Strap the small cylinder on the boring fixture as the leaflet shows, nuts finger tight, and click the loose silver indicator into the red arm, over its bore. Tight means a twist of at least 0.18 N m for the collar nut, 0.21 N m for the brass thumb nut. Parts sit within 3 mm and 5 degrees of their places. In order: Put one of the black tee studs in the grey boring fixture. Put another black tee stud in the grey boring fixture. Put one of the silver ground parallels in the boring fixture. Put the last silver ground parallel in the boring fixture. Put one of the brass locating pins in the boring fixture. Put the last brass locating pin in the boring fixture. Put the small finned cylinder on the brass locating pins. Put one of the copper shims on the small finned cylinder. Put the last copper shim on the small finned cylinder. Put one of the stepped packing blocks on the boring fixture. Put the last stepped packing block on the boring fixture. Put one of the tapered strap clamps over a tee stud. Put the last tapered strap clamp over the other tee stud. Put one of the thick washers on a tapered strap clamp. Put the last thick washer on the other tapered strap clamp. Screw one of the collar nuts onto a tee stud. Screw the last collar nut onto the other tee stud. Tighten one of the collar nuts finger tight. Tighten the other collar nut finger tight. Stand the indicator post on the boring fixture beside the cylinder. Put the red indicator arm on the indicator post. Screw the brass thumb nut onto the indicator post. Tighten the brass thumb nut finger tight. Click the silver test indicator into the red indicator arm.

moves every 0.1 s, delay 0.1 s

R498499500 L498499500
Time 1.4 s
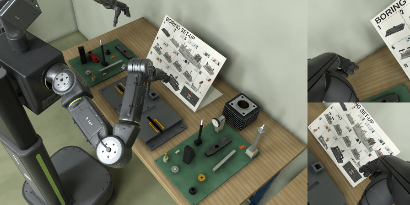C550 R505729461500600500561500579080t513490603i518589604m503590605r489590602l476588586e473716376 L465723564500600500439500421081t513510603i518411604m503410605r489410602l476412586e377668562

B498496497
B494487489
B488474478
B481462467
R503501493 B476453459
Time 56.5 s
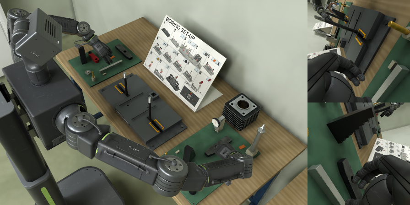C550 R577778410533587537433494574026t513520605i520559605m505559605r491533555l482533550e516712354 L444778554536591521440505580026t512480604i520441605m506442605r491467556l482467550e351710541

R499514501500499500500e501514506
R499523501e501519509
R499527501t500503500i500499500m500498500e503521512
R499526500t500505500i500496500m500495500e501519510
R499522500500500499500e500517508
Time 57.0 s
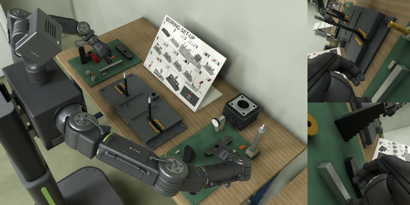C550 R577786411533587537432494573021t513523605i520557605m505556605r491533555l482533550e516718357 L444778554536591521440505580026t512480604i520441605m506442605r491467556l482467550e351710541

R499515500t500505500i500496500m501495500
Rt500504500i500496500m501495500
Rt500504500i500496500m500495500
Rt500504500i500496500m500495500
Ri500496500m500495500
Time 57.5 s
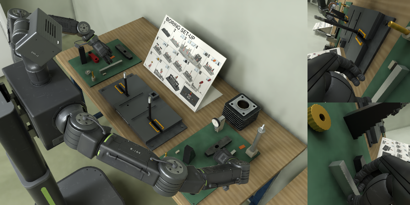C550 R577789411533587537432495573011t513527605i520552605m505550606r491533555l482533550e516721358 L444778554536591521440505580026t512480604i520441605m506442605r491467556l482467550e351710541

Rt500499500i500496501m500500499
Ri500496500m500501499
Rt500502499i500498500m500498499
Rt501513497i499496498m499493498l500500499
R499499499t502522492i498491496m499488496r500500498l500500498
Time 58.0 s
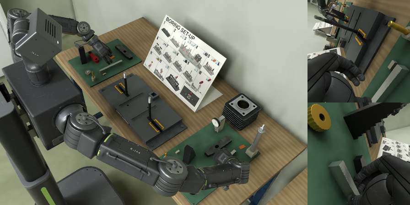C550 R577789411533587537432495573009t513527605i520549606m506549605r491533555l482533550e516721358 L444778554536591521440505580026t512480604i520441605m506442605r491467556l482467550e351710541

R499495499t503528487i497487494m499486493l501500498
R499490500t503527488r500500497l501500498
R499480500m498486493l501501498
R499473500r500500498e497493491
R499471499r500500498l500500498
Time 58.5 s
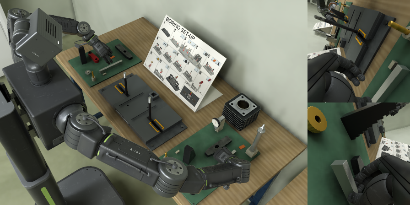C550 R577785411533587537432495573006t513529605i519548605m503547605r492533552l482534547e516719356 L444778554536591521440505580026t512480604i520441605m506442605r491467556l482467550e351710541

R498476499
R499484500t501526488i498486494m503490494r500500498l500500498
R499491500
hold
Rt500525488m498487492r500501498l500501498
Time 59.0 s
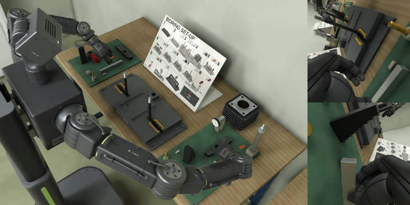C550 R577779411534587537432495573005t514530604i522548605m507548606r492533549l482534545e515718354 L444778554536591521440505580026t512480604i520441605m506442605r491467556l482467550e352710541

hold
hold
R494492503501500500500t505519491i495484493m502494497r500501499l500501499
R489483507502500501500
R479469515504500501500
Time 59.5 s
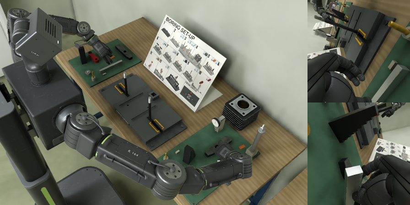C550 R576778412533586538432494573000t510535603i522550606m504540602r492535547l482535543e514717353 L444778554536591521440505580026t512480604i520441605m506442605r491467556l482467550e352710541

R470457522506501501500
R461451530508501501500t505519492i495482493r500501500
R454451535509501501500
R448458540510501502500
R444464543510501502500
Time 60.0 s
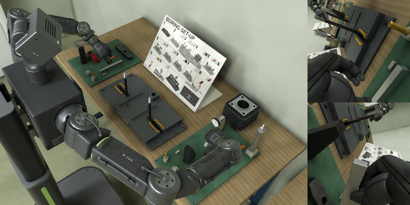C550 R562762423533583545433487573000t512533604i514552606m505538601r492536547l482535542e509711343 L444778554536591521440505580026t512480604i520441605m506442605r491467556l482467550e352710541

R441471545510501502500i502479491m500496498
R439476547510501502500
R438480547510501502500
R438481548509501502500t503522490i493482492m499494497
R438481548509501502500
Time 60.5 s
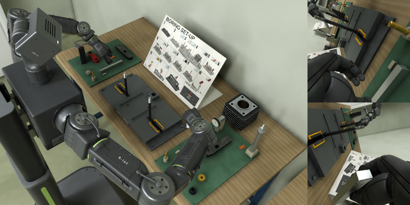C550 R540753441532578553435477573000t512534604i525547605m505539602r492536547l482535542e506709339 L444778554536591521440505580026t512480604i520441605m506442605r491467556l482467550e352710541

R438481548509501502500e509500510
R438481548510501502500t506522490i493482492e512500515
R438482547510501502500e516497521
R441482545509501501500e519495526
R445483542508501501500e519502528
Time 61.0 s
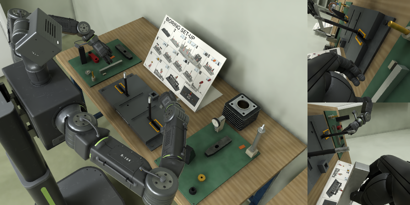C550 R517746459532573560438468572000t512533604i515551606m504536601r492536547l482535542e510709344 L444778554536591521440505580026t512480604i520441605m506442605r491467556l482467550e352710541

R445484541508500501500
R442485543509501502500
R440491545510502502500
R441502546512503502500t502523490m500498499
R446518542513504502500
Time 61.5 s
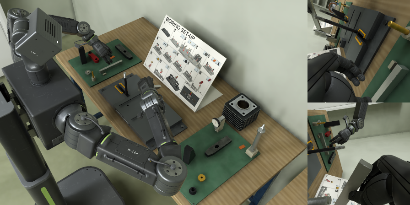C550 R495743476532567567439461569000t514532604i514551606m504535600r492536547l482535542e517721360 L444778554536591521440505580026t512480604i520441605m506442605r491467556l482467550e352710541

R453536536513504503500t500523490
R461553529512504503500
R468564523511504502500
R473570518509504502500
R476571515508504501500
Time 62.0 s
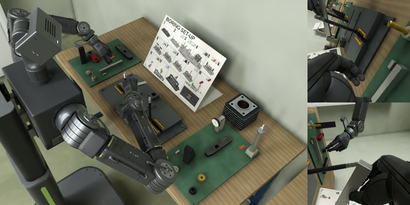C550 R480761488533558575444448565000t513532605i514551606m504535600r492536547l482535542e505752371 L443778554536591521440505580026t512480604i520441605m506442605r491467556l482467550e352710541

R480565511506503501500t499523490i502478491
R485553507
R491538502
R495522500i495482492
hold
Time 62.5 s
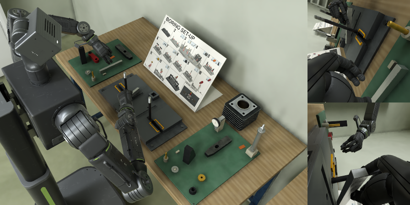C550 R475780492534554577446444563000t510535604i522549606m503537602r492536547l482535542e488767371 L443778554536591521440505580026t512480604i520441605m506442605r491467556l482467550e352710541

hold
Rt502520491i498478490
hold
hold
Ri494481491m501495497
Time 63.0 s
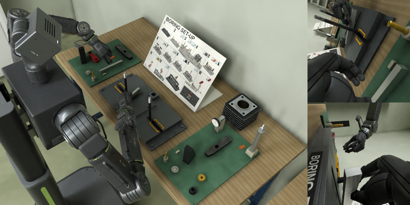C550 R475781492534554577446444563000t510535604i524548606m503537602r492536547l482535542e488768371 L444778554536591521440505580026t512480604i520441605m506442605r491467556l482467550e352710541

R500499498
R501499498t503521490i492482492
hold
hold
hold
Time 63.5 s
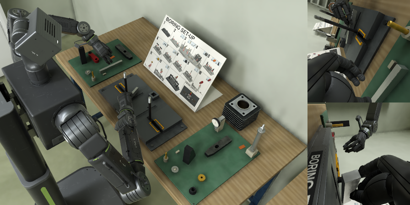C550 R475781492534554577446444563000t512535604i526547606m505537602r492536547l482535542e488767370 L443778554536591521440505580026t512480604i520441605m506442605r491467556l482467550e352710541

Rt502522490i490481491m499494496
hold
Rt503522490i490480491
L500499498t501502500i500498500m500497500
L505499493498500500500t501507500i500493500m500493500
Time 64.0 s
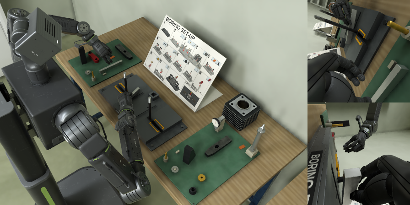C550 R475781492534554577446444563000t512534604i524548606m504537602r492536547l482535542e488767370 L443778554536591521440505580027t512481604i520441605m506441605r491467556l482467550e352710541

Rt505523490i492479490 L511498486495500501500
L522498472491499503500e520501508
L533498459487498505500t500502500e530500511
L542498449483498506500
L546498443481499506500
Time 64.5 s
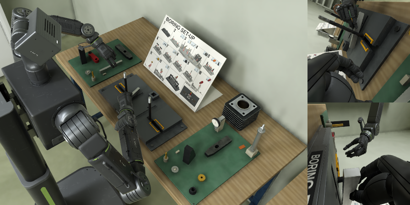C550 R475781492534554577446444563000t512534605i521549607m504536602r492536547l482535542e488768370 L452778544533594511438513578040t513487604i520434605m506435605r491467556l482467550e359710544

L548498441480499506500
Rt506523489i494477489 L548498440480500505500
L548498440480500505500e554512505
L546498442481500504500e553513502
L539498451484501503500e546511500
